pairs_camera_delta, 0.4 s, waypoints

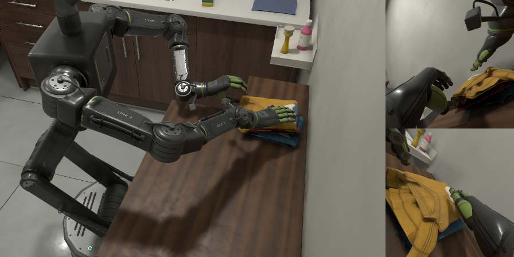R 282 2 1284, 33 55 76, 81 -58 6, 29, tips 56 104 74, 27 143 97, 4 153 102, -18 145 97, -40 123 85. L 186 -126 1356, 86 37 36, -51 62 60, 36, tips 15 -22 124, 21 -72 125, 4 -73 125, -12 -73 121, -28 -75 109. Base. Camera 933, 1 -72 -70

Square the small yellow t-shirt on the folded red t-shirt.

R: position x=+0 y=+0 z=+0 grip=-1 thumb thumb_x=+0 thumb_y=+0 thumb_z=-1 index index_x=+0 index_y=-1 index_z=+0 middle middle_x=+1 middle_y=+0 middle_z=+0 ring ring_x=+1 ring_y=+0 ring_z=+0 | L: position x=-21 y=-1 z=+0 rotation rx=+0.2 ry=+0.7 rz=+0.7 thumb thumb_x=+0 thumb_y=+0 thumb_z=+0 index index_x=+0 index_y=+0 index_z=+0 middle middle_x=+0 middle_y=-1 middle_z=+1 ring ring_x=-1 ring_y=+0 ring_z=+0 little little_x=+0 little_y=+0 little_z=+0 | base forward=+0 left=+0 turn_left=+0.0
